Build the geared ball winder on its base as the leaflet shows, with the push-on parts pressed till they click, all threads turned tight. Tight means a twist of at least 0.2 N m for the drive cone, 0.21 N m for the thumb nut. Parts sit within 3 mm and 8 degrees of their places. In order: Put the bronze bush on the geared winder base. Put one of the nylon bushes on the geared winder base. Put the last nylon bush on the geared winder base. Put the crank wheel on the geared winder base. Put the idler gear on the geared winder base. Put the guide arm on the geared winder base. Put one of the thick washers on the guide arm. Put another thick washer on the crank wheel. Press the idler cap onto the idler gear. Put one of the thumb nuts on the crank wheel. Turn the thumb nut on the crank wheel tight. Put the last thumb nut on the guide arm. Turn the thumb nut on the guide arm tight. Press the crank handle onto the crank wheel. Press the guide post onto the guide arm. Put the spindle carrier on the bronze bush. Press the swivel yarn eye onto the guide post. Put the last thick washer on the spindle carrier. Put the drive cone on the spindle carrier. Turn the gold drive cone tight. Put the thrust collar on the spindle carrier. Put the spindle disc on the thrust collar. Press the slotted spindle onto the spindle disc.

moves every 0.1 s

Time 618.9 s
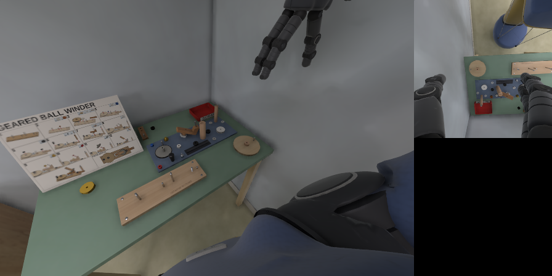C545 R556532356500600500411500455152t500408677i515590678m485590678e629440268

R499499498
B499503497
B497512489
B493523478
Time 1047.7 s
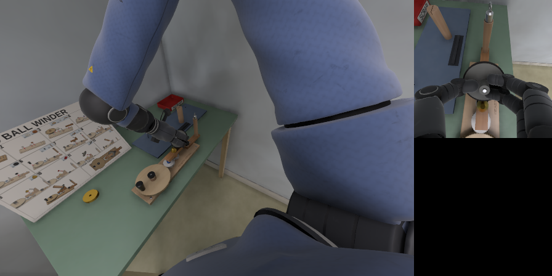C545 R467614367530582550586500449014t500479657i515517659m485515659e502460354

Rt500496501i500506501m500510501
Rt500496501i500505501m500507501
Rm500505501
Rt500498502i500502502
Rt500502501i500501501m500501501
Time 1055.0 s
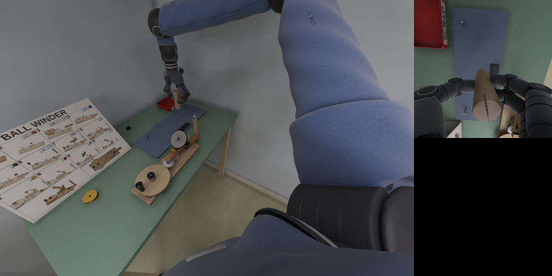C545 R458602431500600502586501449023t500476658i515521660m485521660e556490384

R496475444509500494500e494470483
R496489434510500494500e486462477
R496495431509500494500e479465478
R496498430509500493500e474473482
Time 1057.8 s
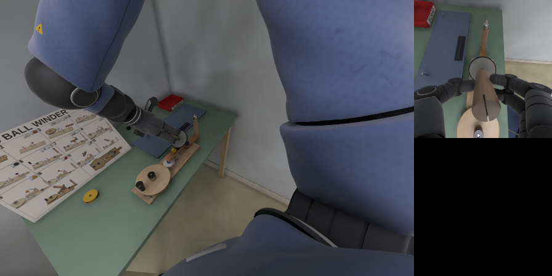C545 R461598357531583546585497448024t500475658i515521660m485521660e506448342

R501504502500501499500i500490495
R501503501
R501502500
R501502500
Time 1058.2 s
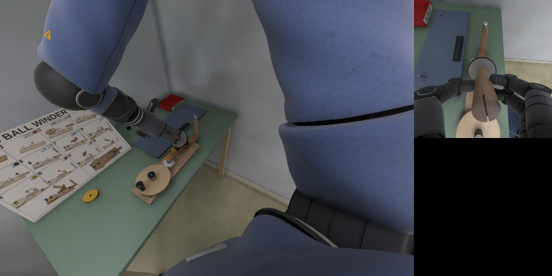C545 R462600358532583546585496447023t500475658i515521660m485521660e505450343

R501502500
hold
hold
R500500500
R500498500
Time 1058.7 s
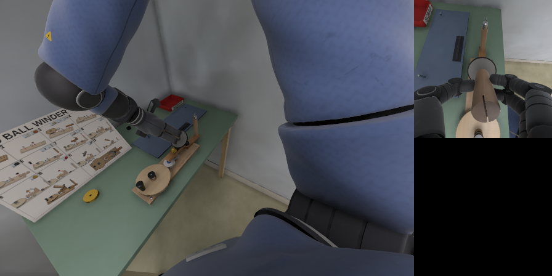C545 R462600358532583546585496447023t500475658i515521659m485521660e505450344

hold
R499499499
R498500498
hold
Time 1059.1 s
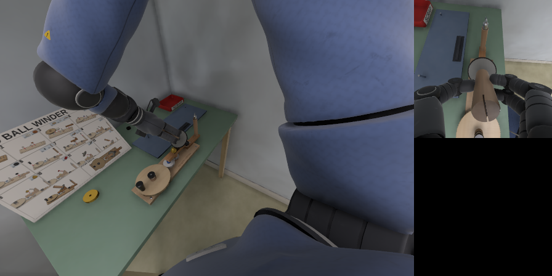C545 R462599358532583545585496447023t500475658i515521660m485521660e505450344

R499500498
R500500497
R501500497
R502499498
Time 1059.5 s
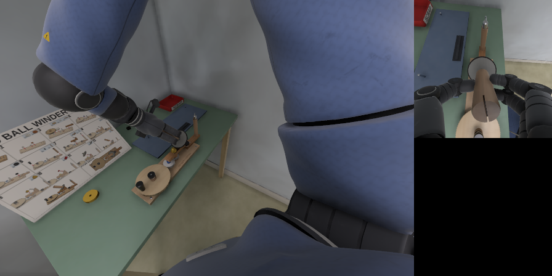C545 R462600357532583546585496447023t500475658i515521660m485521660e505450344

R502498499
R501498500
R500498501
R499499501
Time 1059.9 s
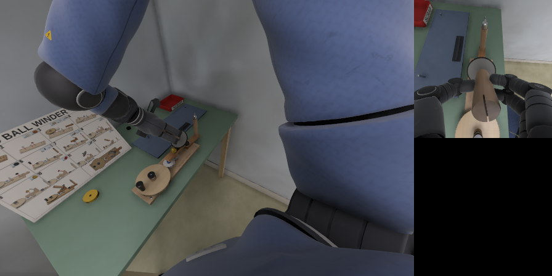C545 R462599358532583546585496447023t500475658i515521660m485521660e506450344

R499501500
R500503500
hold
hold
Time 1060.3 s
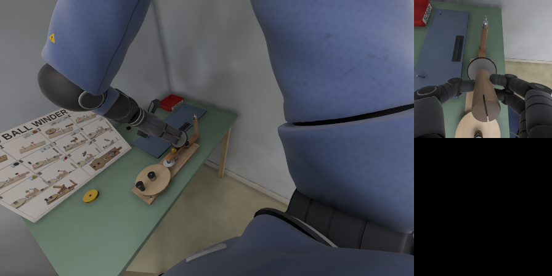C545 R463601358532583545585496447023t500475658i515521660m485521660e505451344

hold
hold
R501504501t500512495i500489494m500488493e499503503
R502508504t500514495i500487494m500486493e498506506
R503509505t500514494e499507508
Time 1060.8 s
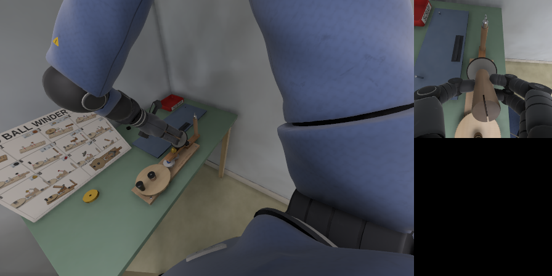C545 R463602359532583546585496447023t500475658i515521660m485521660e505451345

R503508504e500506508
R502505502i500487493m500486492
R501503501
R501503501
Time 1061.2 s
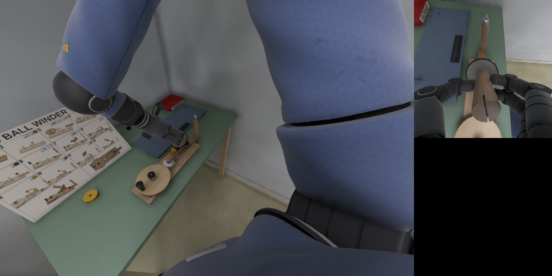C545 R464605361532583546585496447023t500476658i515521660m485521660e504453347

R501504502
R502505502
R502505503
R502505503
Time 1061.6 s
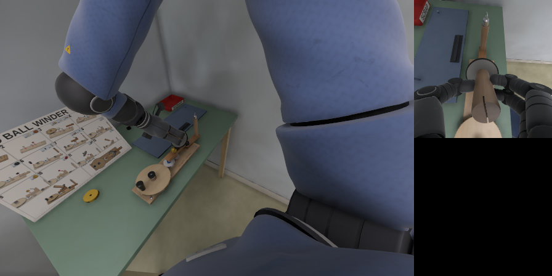C545 R464605362532583546585496447024t500475658i515522659m485521659e504453348

Rt500515493i500487495m500487495
hold
hold
R501502500t500507497i500493498m500493498
R500500498t500499500i500499500m500499500
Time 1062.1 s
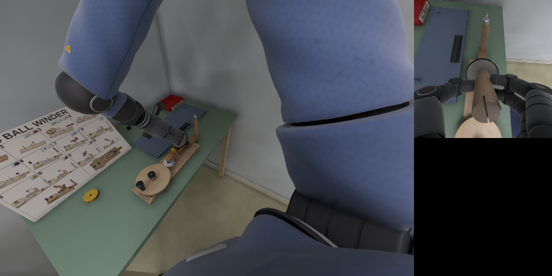C545 R464605362532583546585496447024t500475658i515522659m485521660e504453348

R500500498t500498500i500501500m500501500
Rt500497500i500503500m500503500
Rt500496501i500504500m500504500
Rt500495501i500507500m500507500
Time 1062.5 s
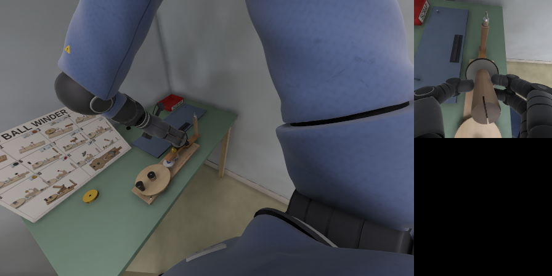C545 R464605361532583546585496447029t500472658i515524659m485524660e504453347

R499498498
Rt500498500
Ri500502501
R499498498
R498494496
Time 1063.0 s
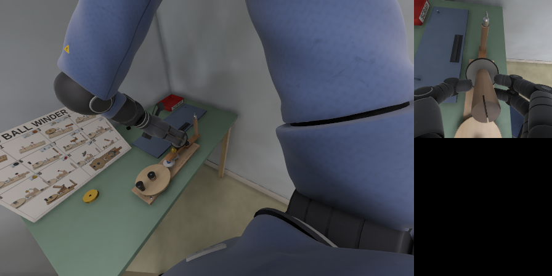C545 R464605361532583546585496447039t500468658i515530660m485529660e504453347

R496488493
R494481488
R491476484
R489469481e505482480
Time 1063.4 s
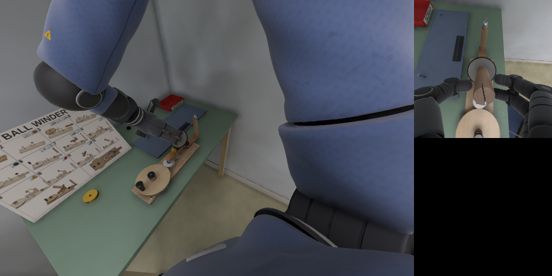C545 R462598357532583546585497447039t500468658i515530660m485529660e506449342

R485465480e505480476
R476465488e499485478
R466470499e491492483
R461479511e485499490
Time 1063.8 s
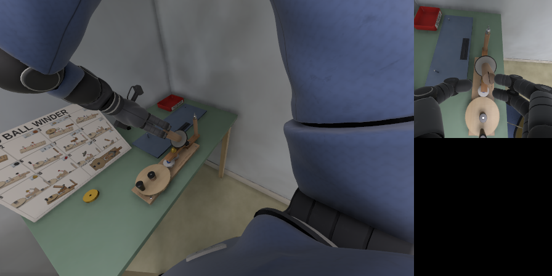C545 R454586352532583546585497447039t500469658i515530660m485530660e505442333

R463488517e482504494
R469492517e483505497
R475493514e486505498
R482495509e489504499
